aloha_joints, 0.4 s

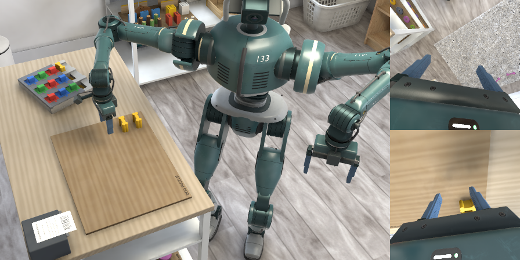R joints 107 102 -111 123 -95 89 66, 295 -449 929, -1 0 -100, -70 -71 1, 66. L joints -33 129 36 100 121 -81 30, 444 325 1085, 0 0 -100, 0 100 0, 110. Torso joints 392. Base. Camera 1448 212 2092, -71 -20 -67, -29 96 2
[-0.581, 2.250, 0.632, 1.746, 2.109, -1.421, 0.531, 1.00, 1.871, 1.782, -1.930, 2.139, -1.662, 1.557, 1.145, 0.60, 0.392, 0.000, 0.000, 0.000]

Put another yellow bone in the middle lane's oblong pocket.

[-0.586, 2.256, 0.634, 1.741, 2.112, -1.420, 0.531, 1.00, 1.870, 1.780, -1.933, 2.133, -1.661, 1.553, 1.142, 0.60, 0.392, -0.046, 0.040, -0.036]
